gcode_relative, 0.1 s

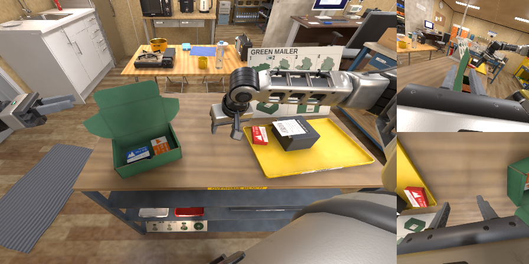R 414 -262 961, 29 -7 -95, 21 98 -1, 63. L 591 158 1079, 0 -100 0, -99 0 11, 30. Base. Head -24 47. Camera 113 -32 1337, 62 -28 -73, -41 -91 0

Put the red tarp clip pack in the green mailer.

T1 G91 G1 X-10.1 Y-22.0 Z0.0 A-0.4 B-1.2 C-2.3 S63.0
